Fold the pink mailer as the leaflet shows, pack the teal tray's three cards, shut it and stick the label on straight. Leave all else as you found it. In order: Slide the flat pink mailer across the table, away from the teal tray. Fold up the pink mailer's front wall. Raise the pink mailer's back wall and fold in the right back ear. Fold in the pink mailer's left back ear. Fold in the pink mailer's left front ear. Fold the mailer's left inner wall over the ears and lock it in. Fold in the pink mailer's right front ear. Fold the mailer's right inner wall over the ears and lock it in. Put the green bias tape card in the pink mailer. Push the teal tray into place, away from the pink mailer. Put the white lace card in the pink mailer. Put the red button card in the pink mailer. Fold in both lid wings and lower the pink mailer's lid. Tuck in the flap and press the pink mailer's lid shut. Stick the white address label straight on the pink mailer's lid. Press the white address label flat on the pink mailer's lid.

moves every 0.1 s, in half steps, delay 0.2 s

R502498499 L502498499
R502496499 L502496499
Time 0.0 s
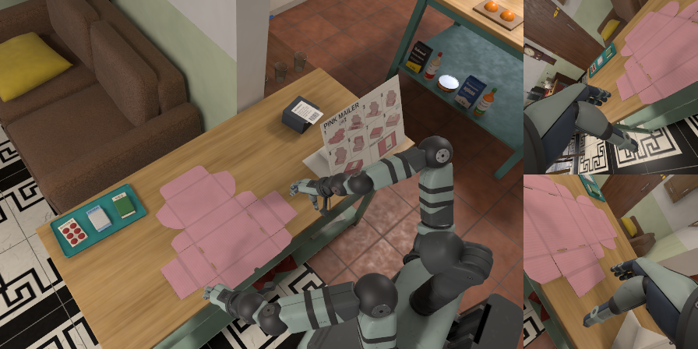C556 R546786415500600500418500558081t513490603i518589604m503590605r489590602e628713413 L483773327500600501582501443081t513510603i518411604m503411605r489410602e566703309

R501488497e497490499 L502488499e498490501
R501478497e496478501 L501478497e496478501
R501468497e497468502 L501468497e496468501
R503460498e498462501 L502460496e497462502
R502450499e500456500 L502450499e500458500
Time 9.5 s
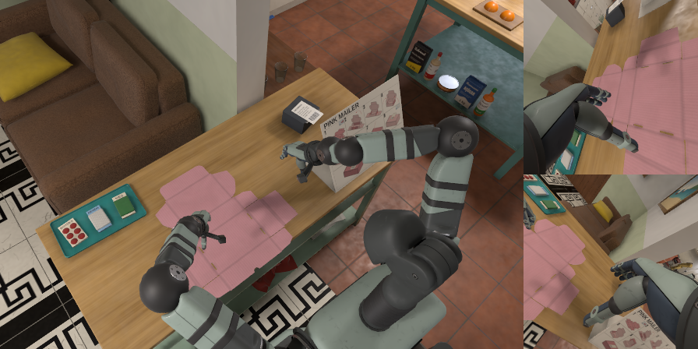C556 R531730410500600500442500581081t513490603i518589604m503590605r489590602e609657381 L465778381505599491497491400081t513510603i518411604m503411605r489410602e457685305

L449518478500494503500e468566462
L443518466498494503500e473562458
L441518459495494504500e480556463
L441516455495494504500e484548461
L446514451493494503500e487538463
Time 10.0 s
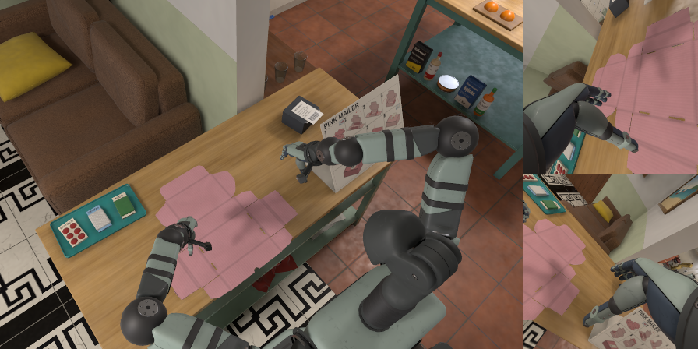C556 R531730410500600500442501581081t513490603i518589604m503590605r489590602e609657381 L453784378504600492500492400081t513510603i518411604m503411605r489410602e447704294

L455512453493494503500e491532469
L461510459493494503500e494524478
L471510464493496503500e497520483
L479504475496498502500e498512489
L489502485e498506496
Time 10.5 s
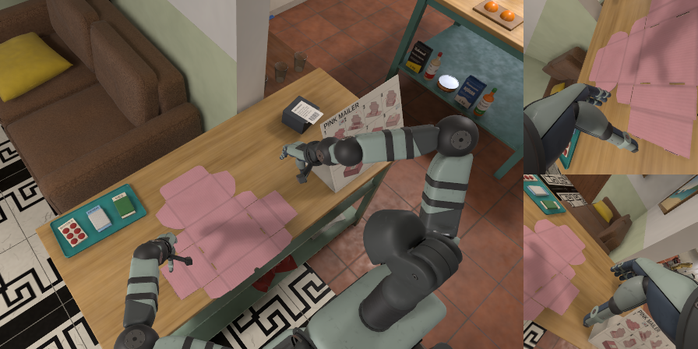C556 R531730410500600500442501581081t513490603i518589604m503590605r489590602e608657381 L439788366502599486505486401081t513510603i518411604m503411605r489410602e444713284

L497500493e499502502
Le502506501
hold
hold
hold
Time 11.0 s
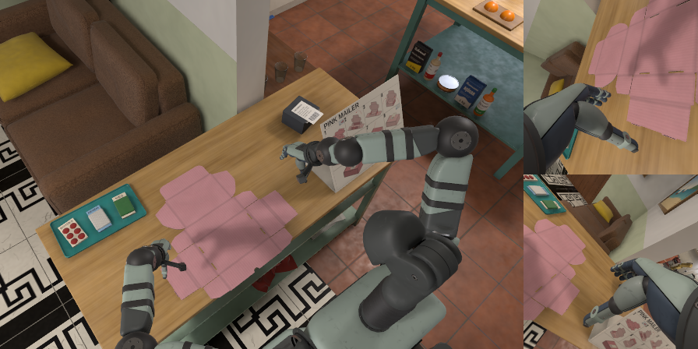C556 R531730410501600500442501581081t513490603i518589604m503590605r489590602e608657381 L436789362501599485506485401081t513510603i518411604m503411605r489410602e443715281

hold
L504496498
hold
L504496498
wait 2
R497542515498490499500t500501500i500499500m500499500r500499500 L496530505499498502500t500499500i500501500m500501500r500502500
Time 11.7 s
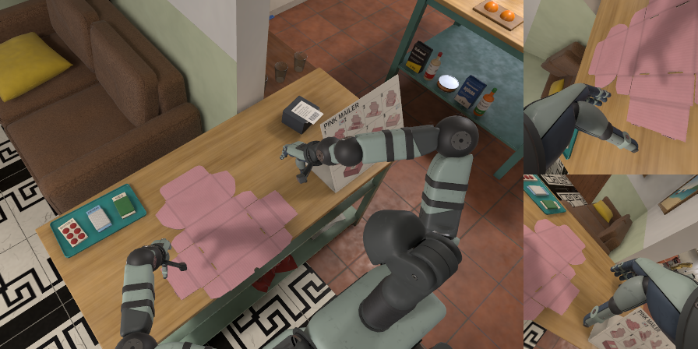C556 R531730410500600500442501581081t513490603i518589604m503590605r489590602e608657381 L436789362501599485506485401081t513510603i518411604m503411605r489410602e443715281

R492584531498478496500t500504501i500496501m500495500r500495500 L492562511t500496501i500504501m500505500r500505500
R491604543496474495500t500504501i500495501 L488580516i500505501r500505500
R490602545496474495500t500505501i500496501m500495500r500495500 L488572516t500496501i500504501m500505500r500504500
R492602539498474496500t500512502i500494501m500499500 L495542506t500489502i500506501m500501500
R491598533497474498500t500502500i500499500m500499500r500499500 L501512498t500498500i500501500m500501500
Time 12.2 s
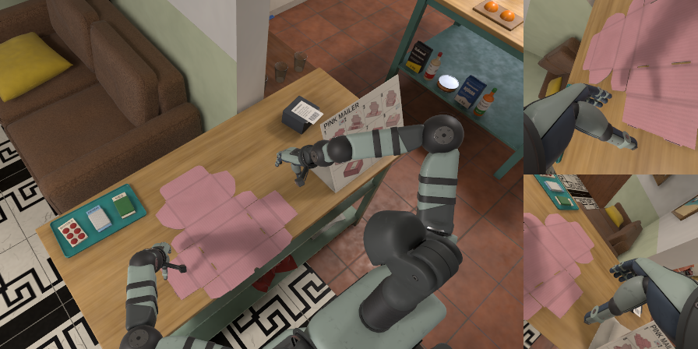C556 R529747417504600498430504572080t513493604i518585605m503585605r490585602e606664388 L433802364501599484507484402079t513507604i518415605m503415605r490415602e444720286

R491598533497476498500m500499500e474572543 Lt500492501i500504500m500502500
R490600537498476496500 Lt500503499i500498499m500501500
R491602540498474496500
R489602539498472496500
R487600538498474496500 Li500499500
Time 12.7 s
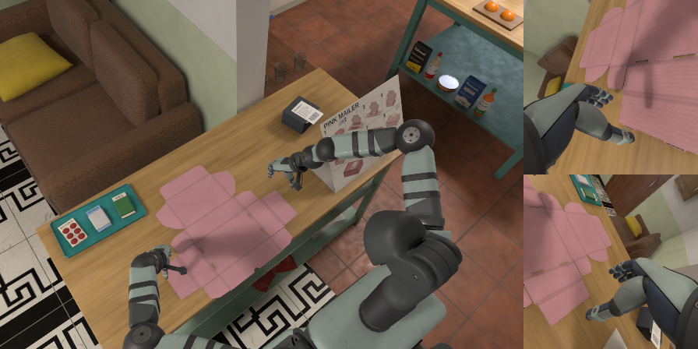C556 R526774427509600496416510553075t513496604i518583605m503583605r490584602e599681400 L433805365501599484507484402070t513501605i518419605m503417605r490416602e445723287

R489600536498474496500
R490600535498474496500 Lt500501500
R491594533498476496500
R495558521498486499500
R498518506
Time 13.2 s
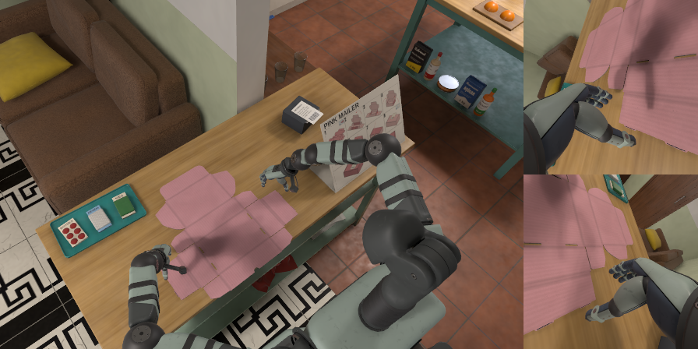C556 R523802437515599496406515531075t513496604i518583605m503583605r490584602e587701404 L433805365501599484507484402075t513504604i518417605m503417605r490416602e445723287

hold
R504496495500500500500
hold
hold
R502500501
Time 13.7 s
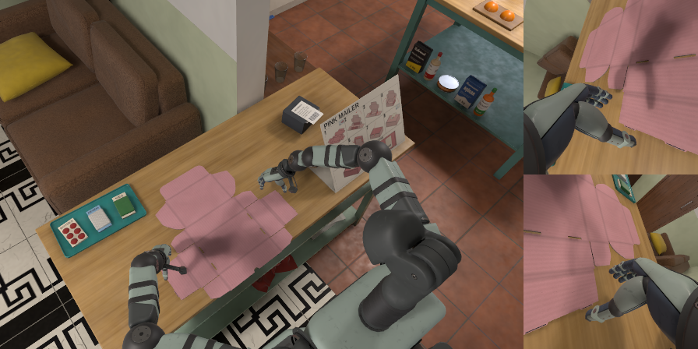C556 R522807439515599496405516527075t513496604i518583605m503583605r490584602e583709404 L433805365501599484507484402075t513505604i518417605m503417605r490416602e445723287

hold
R501506498 L502506501
R502522497 L499520504
R501534498 L498532506
R500538500 L499536509
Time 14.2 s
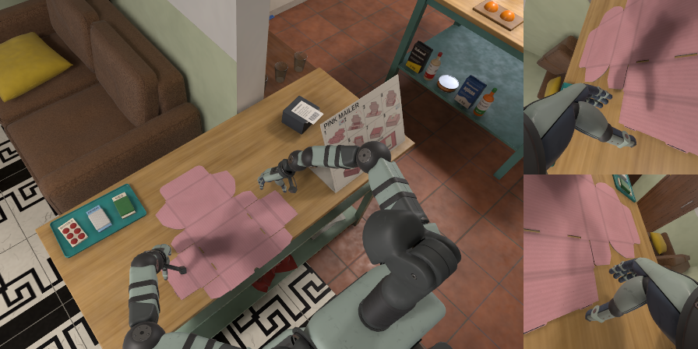C556 R522808439515599496405516527075t513496604i518583605m503583605r490584602e583709404 L433807365501599484507484402075t513505604i518417605m503417605r490416602e445723288

R500536500 L499534504
R502534497 L502532501
R502524497 L502524497
R505514496
L504512495
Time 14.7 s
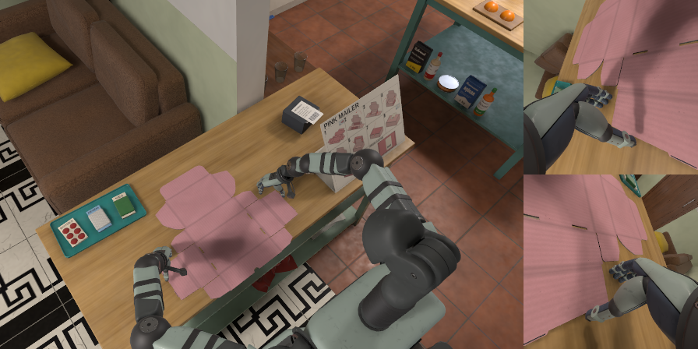C556 R522817439514599496405515527074t513496604i518583605m503582605r490584602e580717403 L432815368501599485508485401074t513505604i518417605m503419605r490416602e447728292

Lm500498501
Rm500502501
R506510495 L505508494
R511506488 L508504489
R522504476m501502502 L518502476m501497501
R534504460e529484508 L532502459m501498501e490502463
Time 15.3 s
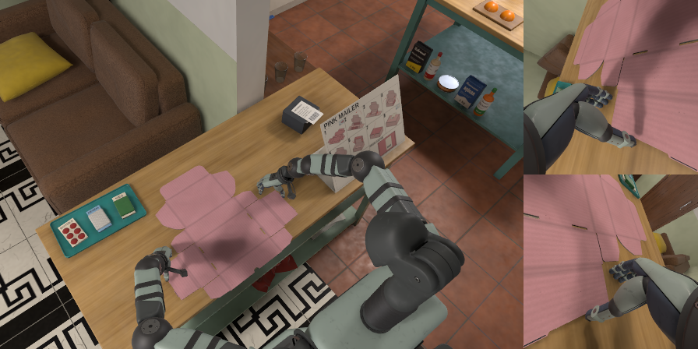C556 R522817439513599497405514527075t513496604i518583605m503582604r490584602e580718403 L432815367500599486508486401074t513505604i518417605m503418605r490416602e447728292

R546504447 L544504446e490504453
R552506439m502496501 L547504438m501502501e490500449
R552506439m502494501 L547504438m502504501e492498453
R549506442m502493501 L545504441m501505501e494498456
R548506444m501493501 L547504442m501506501e497500456
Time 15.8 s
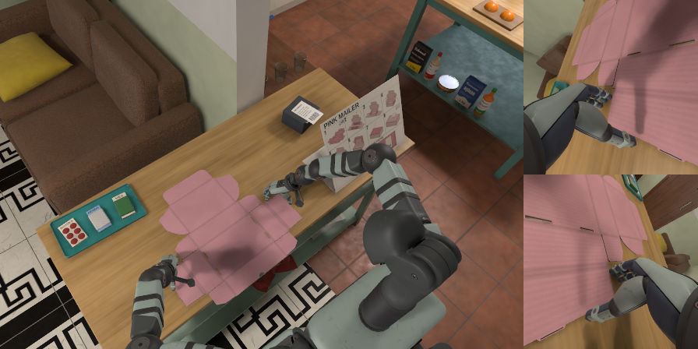C556 R529817430513599497405514527078t513496604i518583605m503588605r490584602e589712406 L439815358500599486508486401077t513505604i518417605m503412605r490416602e444728281

R549506442i500499500m501493501 L548504441
R542506452m501494501 L538502451m501505501
R524506473 L520502472
Rm500495500 Lm500504500
Lm500502500
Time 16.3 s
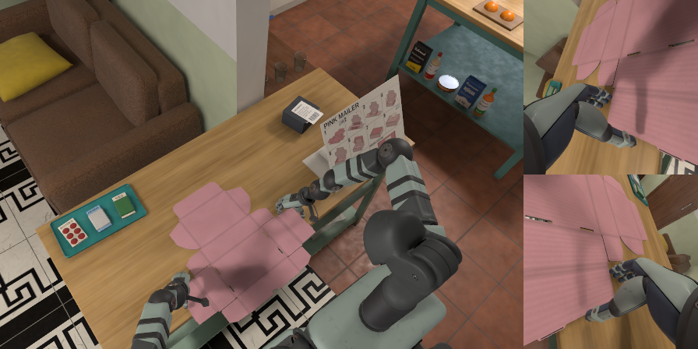C556 R540817417513599497405514527075t513496604i518583605m504584606r490584602e598708407 L450815345500599485508485401075t513505604i518417605m504417606r490416602e444727268

hold
R511488491498500499500t500497500i500503500m500500501r500503500 L503486500498502499500
R518456481500498503500t500494499i500506499m500505501r500506500 L505456506498508499500
R528446461503496512500m500508500r500506500 L516444526501520498500m499499500
R546468430505494524500i500503499m499507499e591500494 L530464544504536498500m499498499
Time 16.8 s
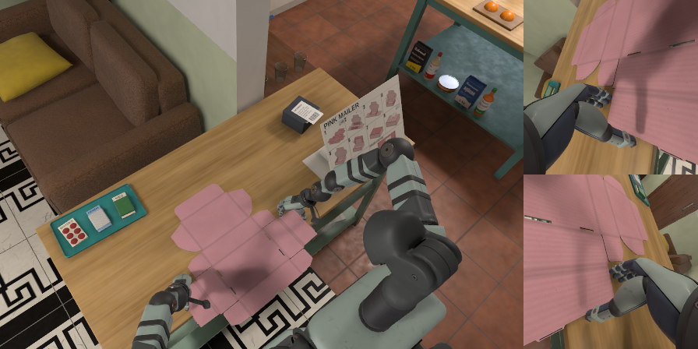C556 R541816415514599496405515527075t513495604i518584605m504580605r490584602e599707407 L451815344501599485507485401074t513505604i518417605m504419606r490416602e444726268

R559494409507492532500e614538489 L539488558507546497500
R562504404506490536500 L542498565508552496500
R562506404506490536500m500501500 L541500567506554495500m500499500
R559508402507492535500 L539502565506552495500
R552512402509492536500 L540502564508552496500
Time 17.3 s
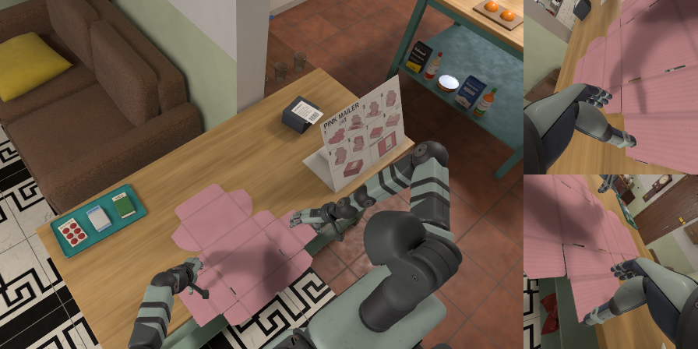C556 R551810397492600501403492521081t513490603i518589604m503589605r489590602e624710404 L458807356499599489474489404075t513505604i518417605m503418605r490416602e443724278

R539516405507492537500 L540502561508552496500e527510582
R524524409507492537500 L538502560507550497500
R510534411507494537500 L536504556505546496500
R500542411506496539500 L533504556505546496500
R495550412503496540500 L531506552505544496500
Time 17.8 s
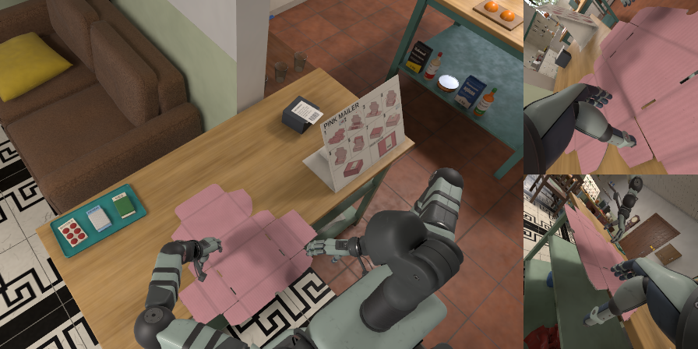C556 R562813372460591505409460512081t513490603i518589604m503590605r489590602e637730396 L468808373498600495432495427075t513505604i518417605m503417605r490416602e449725299

R488558415503496540500e474630424 L529512546505538496500
R480574436504498535500e488618405 L520526527504524498500
R476582458504500528500e492598398 L510538510503510500500
R485554479501500516500e495556435 L501538498
L498528496
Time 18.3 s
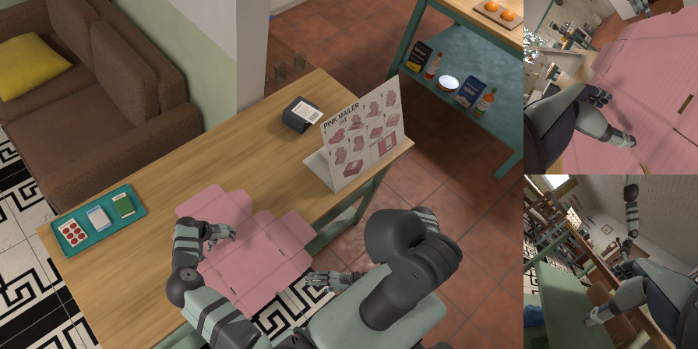C556 R558827352431572506429430507081t513490603i518589604m503590605r489590602e630764380 L476811387500600500410500455075t513505604i518417605m503417605r490416602e463727320

R500504500 L498514496500500500500
hold
hold
hold
R471500509e495498504 L501512496
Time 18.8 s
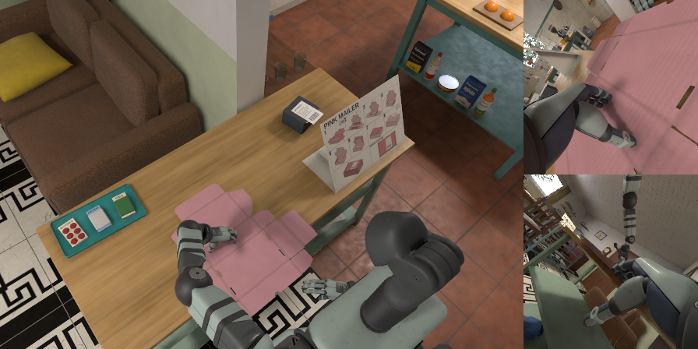C556 R556834349426567507434425507081t513490603i518589604m503590605r489590602e629771372 L476816387501600501410501457075t513505604i518417605m504417604r490416602e466731322

R441502517e489500505 L501514496m499500502
R428502522e478504506
R433496521 Lt499498500
R455462514 Lm499499502
R481430509 Lt499498501
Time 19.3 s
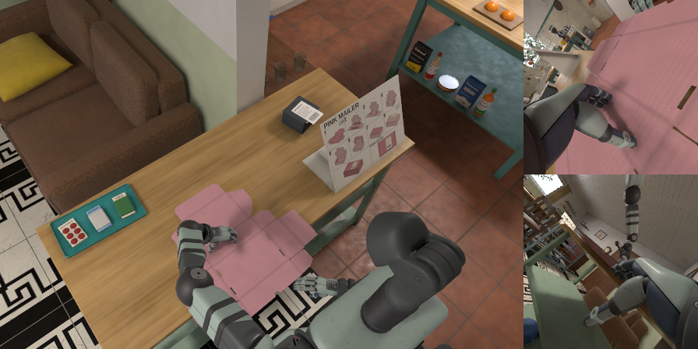C556 R547835352426567507434426507081t513490603i518589604m503590605r490590602e626772372 L476816387501600502410501457076t513506604i518417605m504418604r490416602e467732322

R493414510
R491412513501500498500m500501500 Lt499498501m499499502
R483414520500500497500e524444542
R478416526498500496500 Lt499497500m498498502
R474418533499500494500m500502499
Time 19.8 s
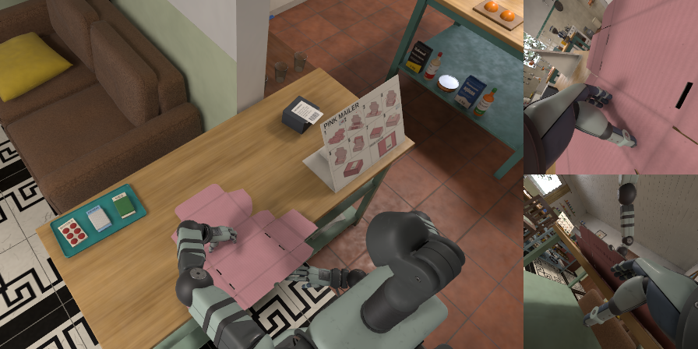C556 R540818356426567507433426506081t513490603i518589604m503588606r490590602e627762383 L476816387501600502410502457075t513505605i518417605m504418605r490416602e467732322

R471424536499498494500 Lm498498501
R465430541499498494500m500500499
R462432546499500494500m500499500 Lt499498500m498498501
R458438551499500494500 Lm498497501
R456444554499500494500r499503499e496454522
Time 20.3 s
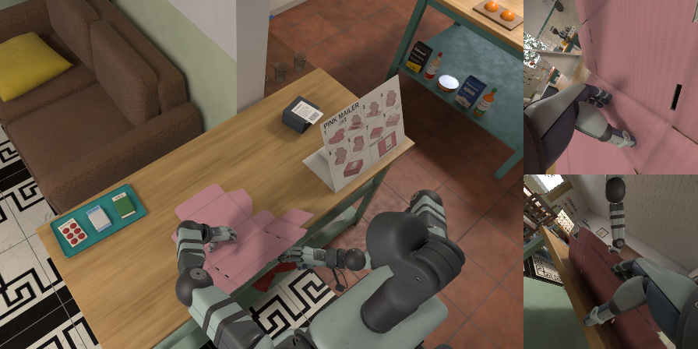C556 R533798365430571506429430506081t513490603i518589604m503590605r490588603e631748392 L476816387502600502410502457075t513504604i518417605m504417605r490416602e467732322

R452450559499500494500
R453460558499500494500r499504498
R469476539501500496500
R493494510 Lm497497501
R523518472500500503500r499503499
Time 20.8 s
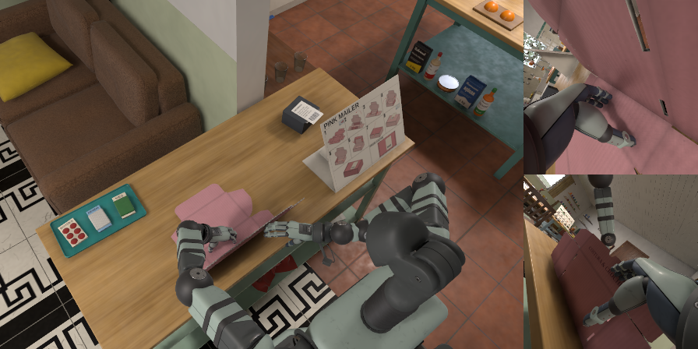C556 R521784379434575506426434507081t513490603i518589604m503589605r490589602e628735399 L476816387501600502410502457075t513504604i518417605m504417605r490416602e467732322

R544540446500500507500
R553554437500502507500
R552560439501500508500
R551564443503500507500r500500501
R552566446501500506500e513554465
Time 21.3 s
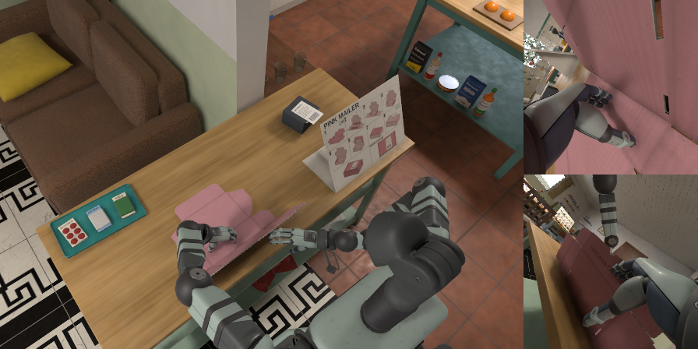C556 R527790372432573506427432507081t513490603i518589604m503589605r489592601e630741396 L476816387501600502410502457075t512504604i518417605m503417605r490416602e467731322

R556564449501500506500r500499501 Lm498497501
R560562452501500506500r500498500
R558564458499500504500
R553570464499500504500 Lt500499501
R546576471e506546455
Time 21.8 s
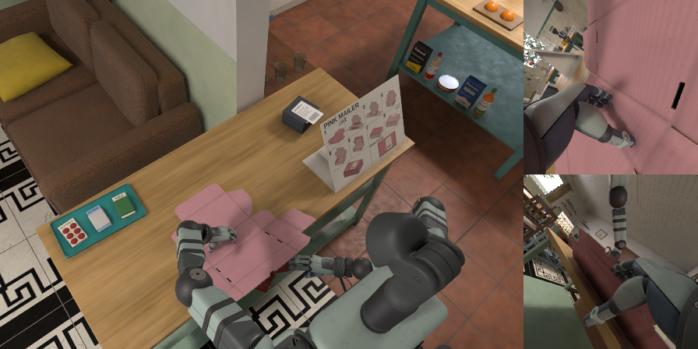C556 R542806357427569507432427506081t513490603i518589604m503589605r489591602e633754387 L476816387501600502410502457075t512504604i518417605m503417605r490416602e466732322

R541582478e502546450
R536588484500500500500e497548446
R528584488e498546442
R517554493e502530460
Re502510484
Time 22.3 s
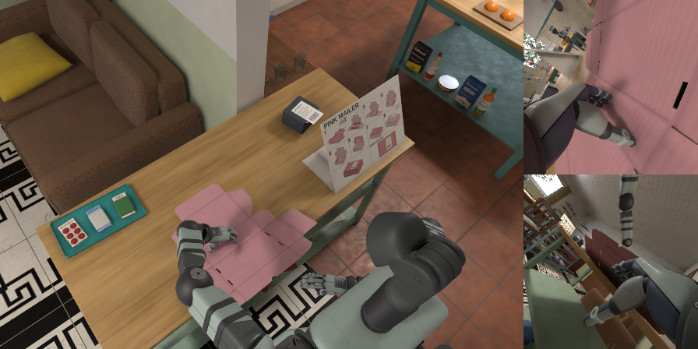C556 R554827350426567507434425506081t513490603i518589604m503589605r489590602e634766375 L476816387501600502410502457074t512504605i518417605m503417605r490416602e467732322

R499502502
Lt500500499
Lm498496501
hold
L501502496
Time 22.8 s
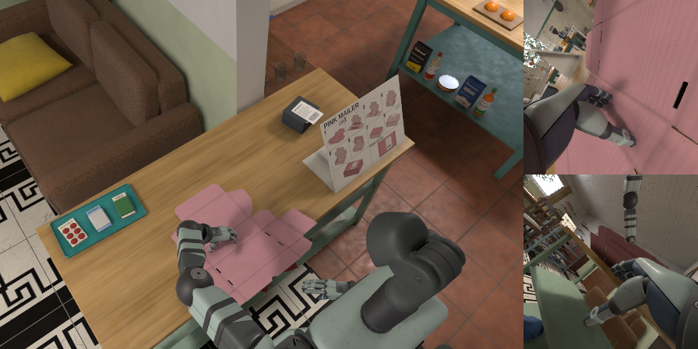C556 R556834349426567507434426506081t513490603i518589604m503589605r489590602e634770370 L476816387501600502410502457074t512504605i518417605m503417605r490416602e467732322

L503468492498496503500
L511440485498492503500t500502500i500498500m499495500r500499500
L523430468499482502500t500503500i500497500m501498499r500497500
L537444453499476502500t500503500m502500499e442480423
L539464447499472502500
